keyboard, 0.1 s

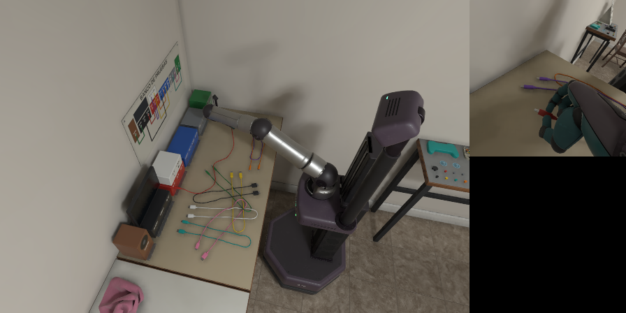R -20 1175 1199, 0 93 38, 100 -1 4, 0, tips 18 35 106, 19 55 108, 7 45 62, -10 42 56, -22 42 50. Base. Camera 1220, 0 78 63, 100 0 0

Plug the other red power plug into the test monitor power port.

> a8 r2 s22 q3 x1
